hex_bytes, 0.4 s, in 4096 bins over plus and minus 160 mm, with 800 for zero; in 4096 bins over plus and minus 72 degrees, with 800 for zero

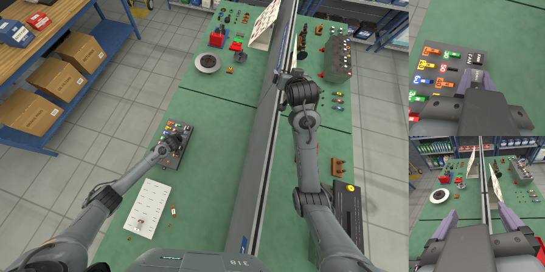R 343 463 450, 23 49 84, 97 -9 -22, 94. L -131 878 362, 20 77 61, 95 0 -32, 27. Base. Camera 974, 0 93 36, 100 0 0

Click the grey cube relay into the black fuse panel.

8008008008008008000007D97FF82D800800800FEE800800800
